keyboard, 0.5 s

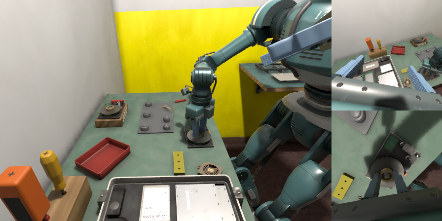R 108 424 592, 0 100 0, 68 0 74, 33. L 163 80 306, -87 46 18, 35 33 87, 110. Base. Camera 461, -2 49 87, 100 3 0

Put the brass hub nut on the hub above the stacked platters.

R> r3 e34 z10
